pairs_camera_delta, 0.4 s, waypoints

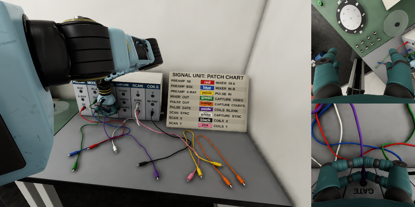R -255 68 851, -3 88 47, -100 -7 7, 0, tips 19 -5 107, 19 5 106, -19 11 107, -19 -10 107. L -665 -139 548, -2 88 48, 69 -33 65, 112, tips 19 66 131, 19 -66 131, -19 -66 131, -19 66 131. Base. Camera 520, 3 -88 -48

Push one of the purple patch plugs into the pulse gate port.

R: position x=+0 y=-2 z=+4 rotation rx=+0.5 ry=+0.0 rz=+0.1 thumb thumb_x=+0 thumb_y=+9 thumb_z=-7 index index_x=+0 index_y=-13 index_z=-12 middle middle_x=+0 middle_y=-15 middle_z=-12 ring ring_x=+0 ring_y=+15 ring_z=-12 | L: position x=+0 y=+0 z=+1 rotation rx=-0.1 ry=+0.2 rz=+0.0 | base forward=+0 left=+0 turn_left=+0.0
